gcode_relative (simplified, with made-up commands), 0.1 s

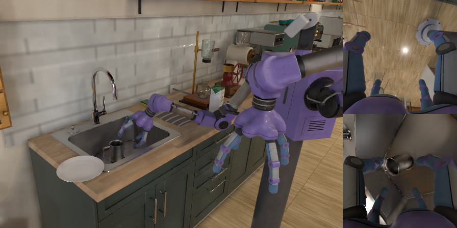R 720 -383 156, 56 -16 -81, -36 83 -42, 123, tips 0 -72 179, 72 0 179, 0 71 179, -72 0 179. L 444 406 459, 0 0 -100, 0 -100 0, 195, tips 0 110 179, 110 0 179, 0 -110 179, -110 0 179. Camera 862 1010 904, -24 -89 -40, -97 24 5

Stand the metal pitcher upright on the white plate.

T1 G91 G1 X4.8 Y-1.1 Z-9.9 A0.0 B0.0 C0.0 S123.8
